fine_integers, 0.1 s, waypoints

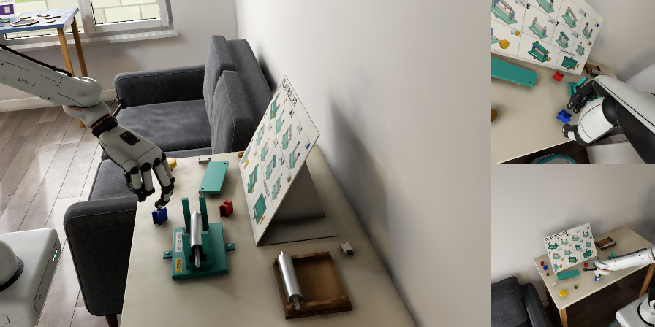R 438 153 71, 2 -1 -100, 82 -57 2, 39, tips 21 36 177, 34 96 178, 9 96 178, -14 57 94, -30 56 84. Base. Camera 596 -1030 730, 6 89 -45, 99 -11 -8
43836,15277,7050,27634,14475,155,3869,2068,3624,17673,3352,9602,17814,925,9644,17811,-1376,5706,9393,-2991,5574,8441,0,0,0

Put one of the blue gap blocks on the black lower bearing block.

43935,15222,6989,27638,14463,159,3932,2073,3634,17674,3350,9606,17812,923,9648,17807,-1384,5706,9409,-3008,5590,8398,41,-65,1
